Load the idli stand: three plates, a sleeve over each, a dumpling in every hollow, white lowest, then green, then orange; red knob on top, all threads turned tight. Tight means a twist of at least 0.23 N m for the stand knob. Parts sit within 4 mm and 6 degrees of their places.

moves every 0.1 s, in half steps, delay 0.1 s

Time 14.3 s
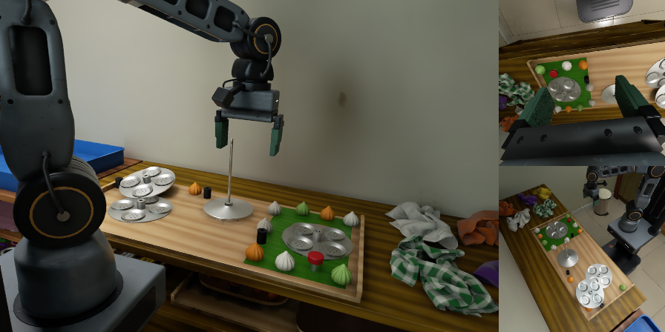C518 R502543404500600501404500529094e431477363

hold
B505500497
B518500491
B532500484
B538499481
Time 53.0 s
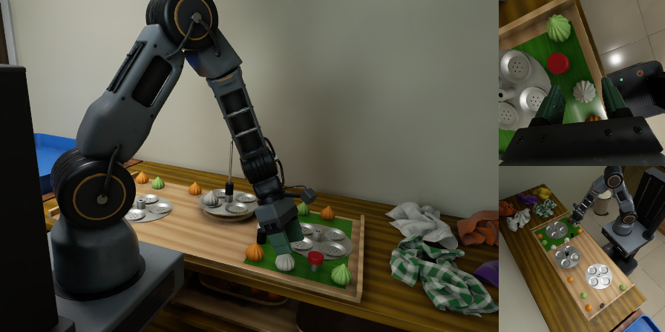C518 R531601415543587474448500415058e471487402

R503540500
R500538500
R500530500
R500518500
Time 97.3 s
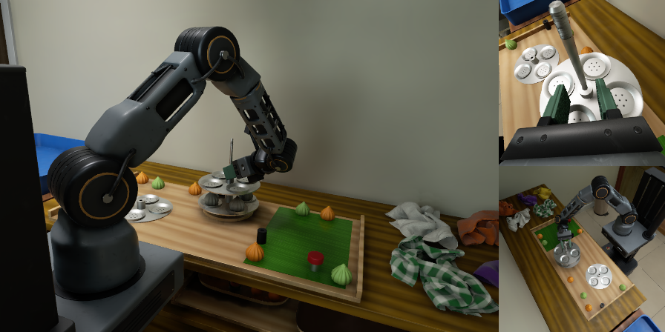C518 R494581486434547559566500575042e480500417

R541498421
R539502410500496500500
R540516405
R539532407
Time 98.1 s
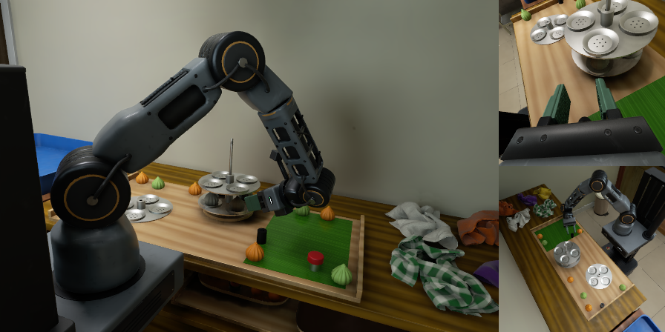C518 R510591451433547557564500576042e493503402

R509542482
R503528492
R500514497
hold
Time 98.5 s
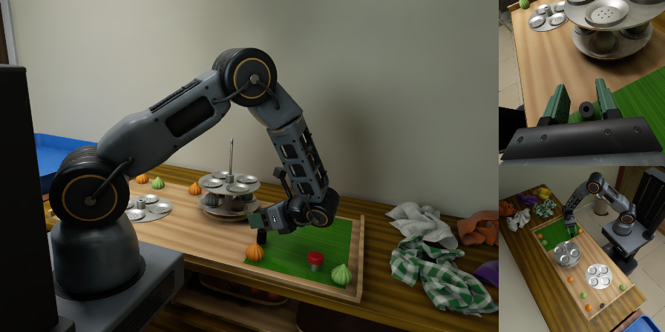C518 R512599447432547557564500577042e498509401

hold
hold
R502514501
R502530501
R502532501
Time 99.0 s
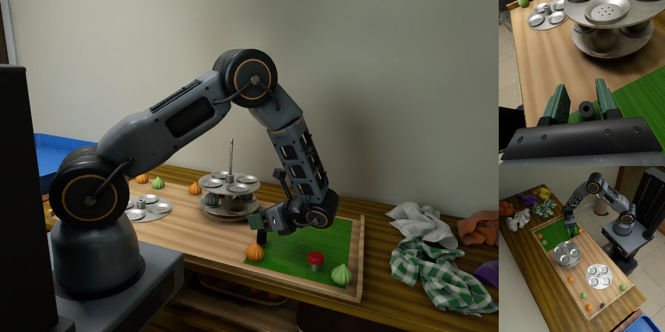C518 R512601447432547557564499577042e499510402

R500524500
R500514500
hold
hold
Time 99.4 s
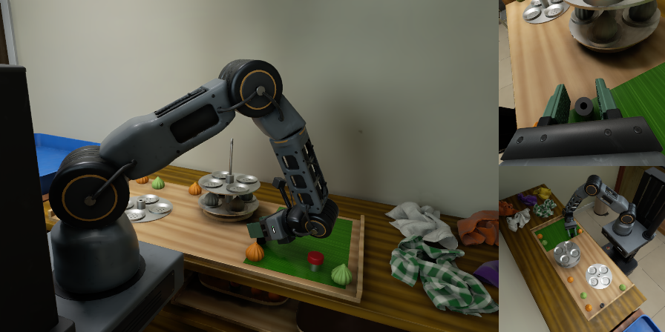C518 R512606447432547557564500577042e501514402

hold
R500500500499500502460
R500500500499500502460
R500500500500500500460
hold
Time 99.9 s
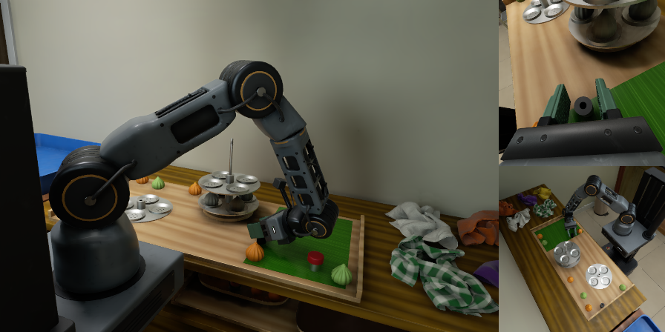C518 R512606447432547556564500577042e501514403

R500500500500500500460
hold
hold
hold
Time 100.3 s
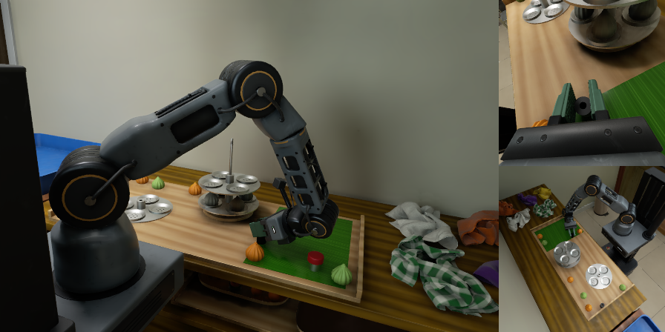C518 R512606447432547556564500577023e501514402

R500494500
R500484500
R496464505
R492442514
R484426528
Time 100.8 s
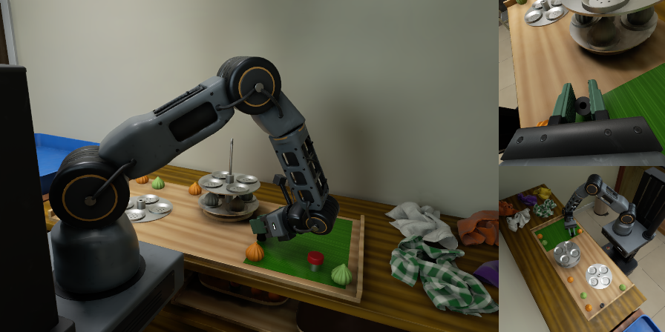C518 R512602448432547556564500577022e500511402

R477416545500500500500
R470412558500502500500
R467412562
R464412566
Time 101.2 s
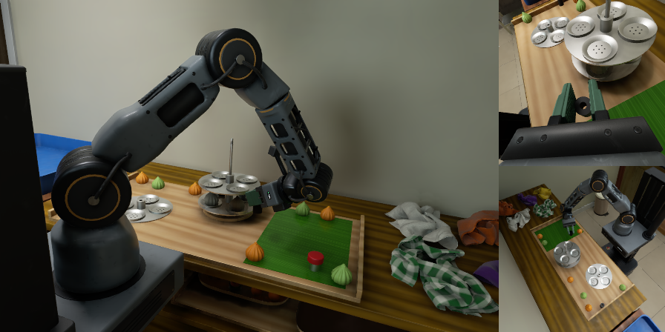C518 R507585456432547556564500577022e490500403

R464414566500502500500
R464416566
R465416564
R466414567502502501500
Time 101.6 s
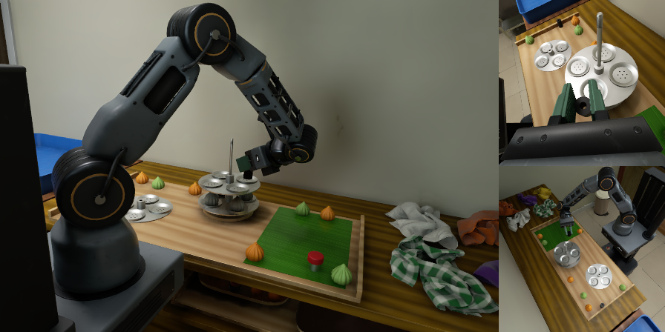C518 R499565472433548557565500576022e475491405

R465414568
R465422564
R469432556
R476452547500502500500
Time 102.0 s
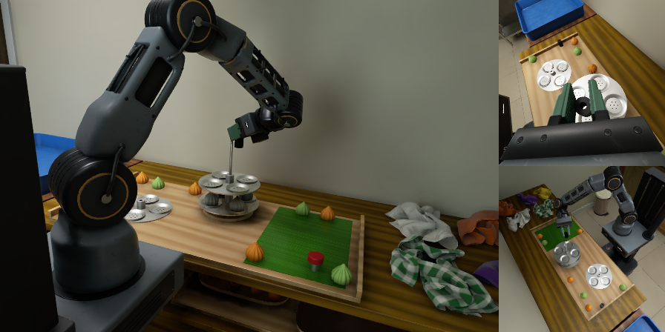C518 R492549484433547558565500576022e469488406

R481478536
R487502525
R493518512
R499518504
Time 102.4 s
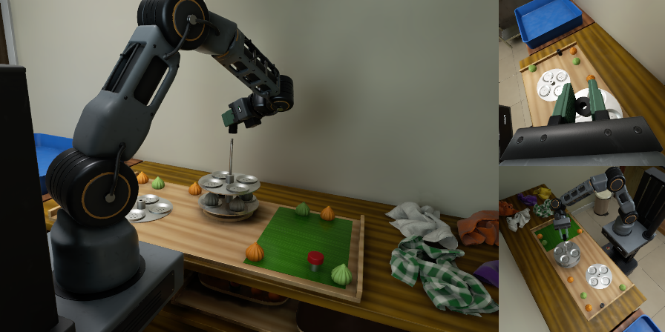C518 R488544492434547558566500575022e467488407

hold
hold
hold
R501502498
R501508498
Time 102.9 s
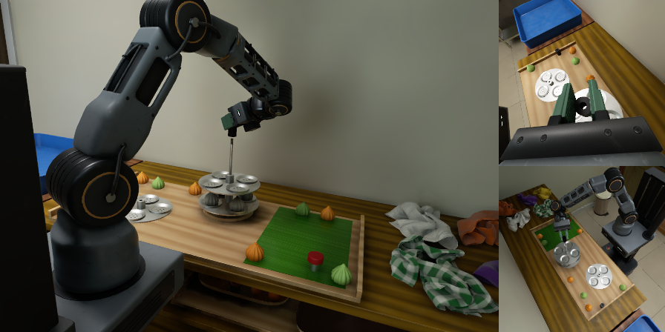C518 R487546493434547558566500575022e467488408

R501510498
R500510500
R500510500
R500512500
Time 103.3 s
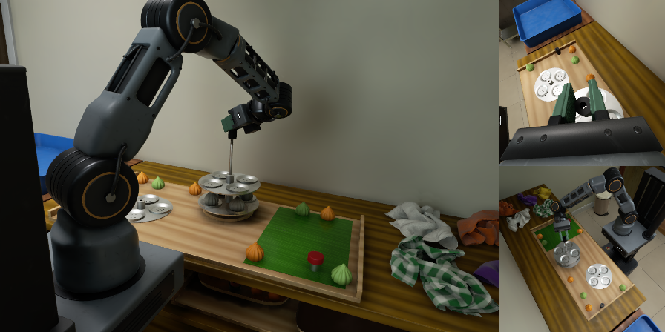C518 R488548493434547558566500575022e468489409

R500512500
R500510500
R500508500
hold
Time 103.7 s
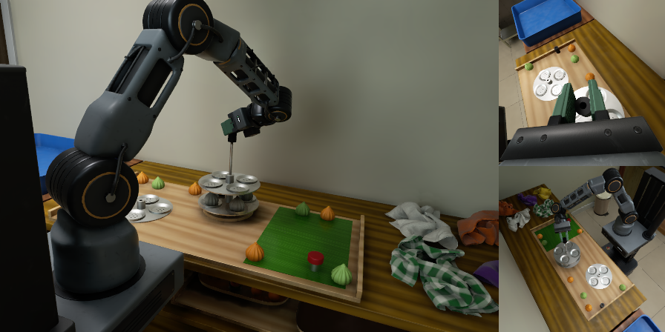C518 R488550493434547558566500575022e468489409

hold
hold
R498510499
R498522499
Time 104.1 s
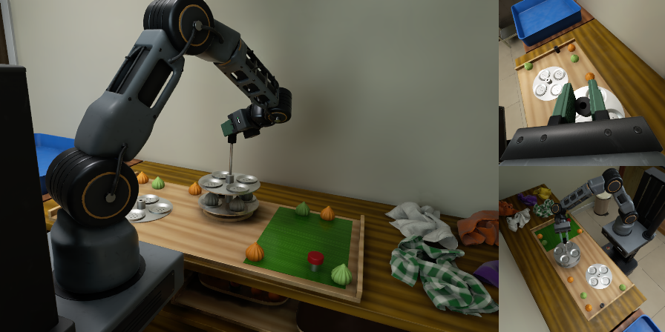C518 R488551493434547558566500575022e469489410

R500536500
R500544500
R500552500
R500556500
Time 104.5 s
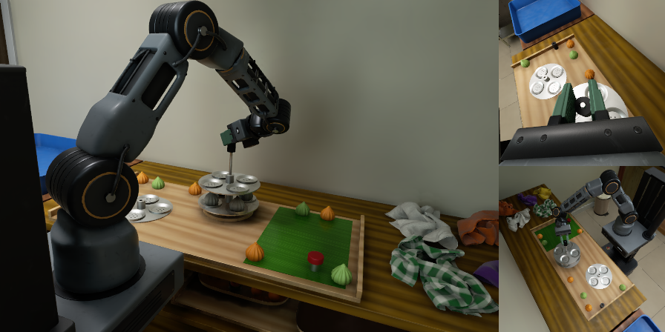C518 R487559493434547558566500575022e470491411

R500558500
R500554500
R500546500
R500536500
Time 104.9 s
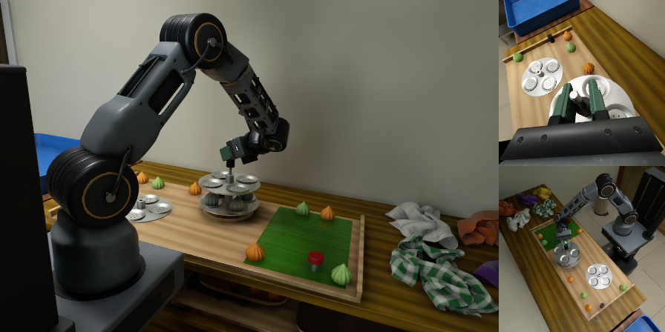C518 R487571493434547558566500575022e474495415

R500526500
R498516499
hold
R500502500
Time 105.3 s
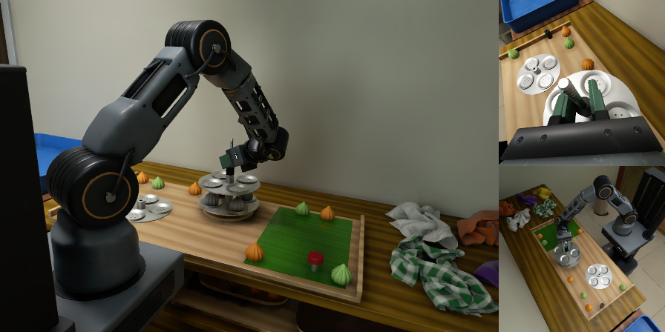C518 R488576493434547558566500575022e476498417

hold
hold
R500500500500500500520
hold
hold
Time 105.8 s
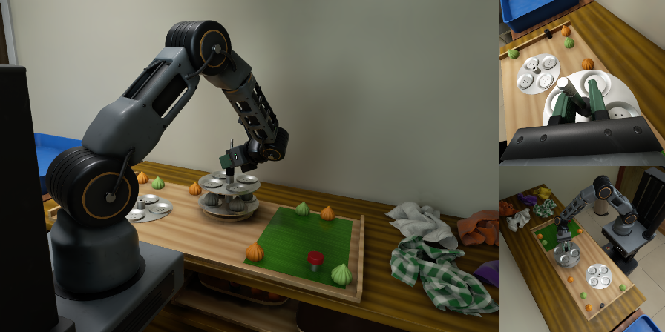C518 R487576493434547558566500575022e476498417

hold
hold
hold
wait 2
R509498492500500500515
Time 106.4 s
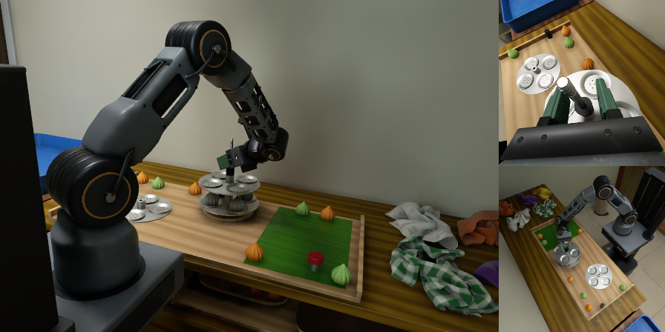C518 R487576493434547558566500575042e476498417

R522498484500502497500
R543498472496504495500
R559500467493504492500
R583504479492506491500
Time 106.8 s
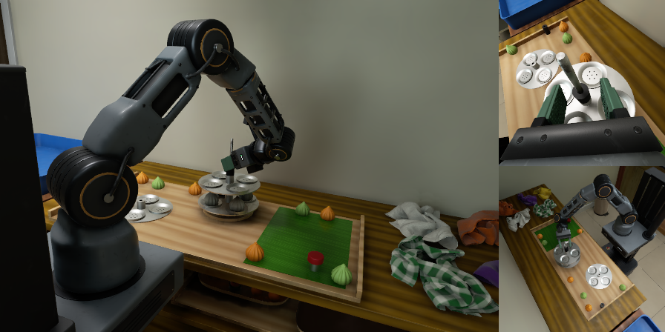C518 R496576487437551558568500574057e479498415

R598512498490506490500
R608526512488508489500
R610538516488508489500
R610542516490508490500
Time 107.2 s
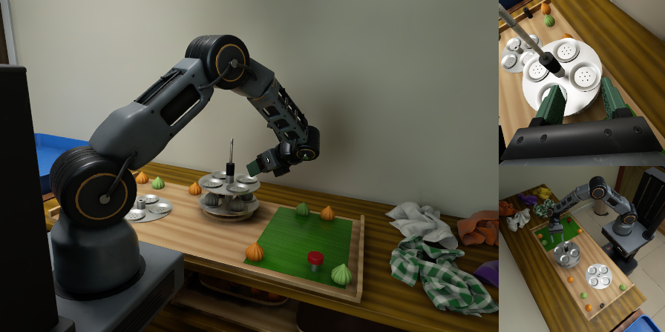C518 R515579488443559557571500570057e485503415

R609544518490508490500
R606546518489508487500
R601550517491508488500
R582552513493508492500
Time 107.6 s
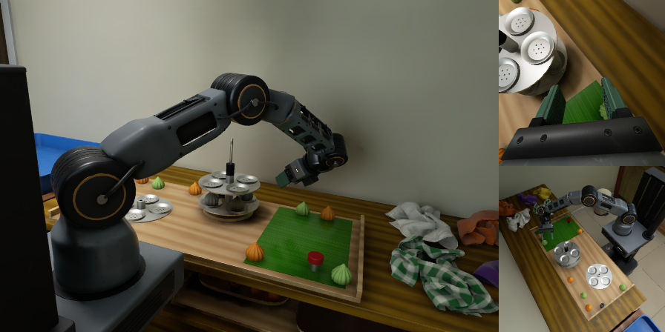C518 R537588491450567555574500567057e497520419

R559554511495506494500
R531542508
R512530504
R502516501
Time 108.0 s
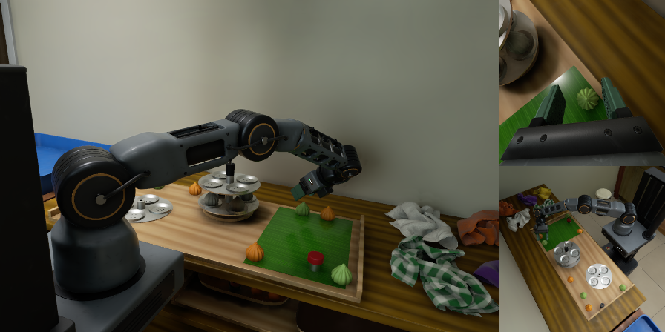C518 R548598493454570554576500565057e503539421

hold
hold
hold
R502514501
R502530501
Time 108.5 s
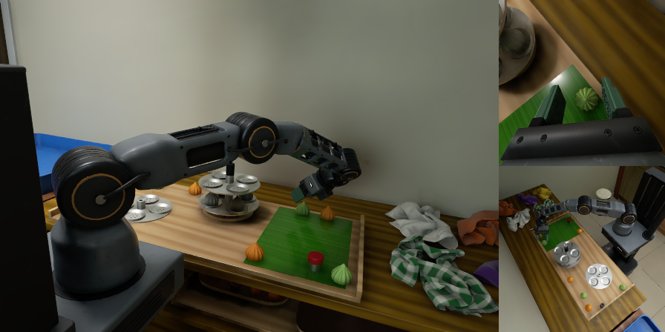C518 R548599493454570554577500564057e503540421

R499542502
R499540502
R500530500
R500518500
